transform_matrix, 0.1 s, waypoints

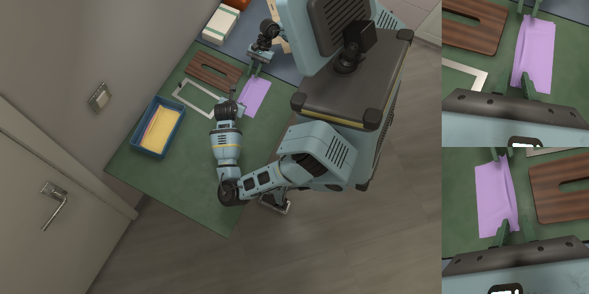R 397 -162 27, -2 63 -77, 100 3 0, 26. L 391 10 28, 3 -66 -75, -100 -4 -1, 26. Base. Camera 159 680 1302, 14 -33 -93, -88 -47 3
right matrix: -0.024 0.999 -0.024 0.397 0.773 0.034 0.634 -0.162 0.635 -0.003 -0.773 0.027; gripper: 0.026
left matrix: 0.020 -0.999 0.030 0.391 -0.751 -0.035 -0.659 0.010 0.660 -0.009 -0.751 0.028; gripper: 0.026
base: 0.000 0.000 0.000

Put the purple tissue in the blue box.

right matrix: -0.027 0.999 -0.019 0.397 0.888 0.033 0.459 -0.159 0.459 -0.005 -0.888 0.029
left matrix: 0.026 -0.999 0.021 0.392 -0.882 -0.033 -0.471 0.006 0.471 -0.006 -0.882 0.031
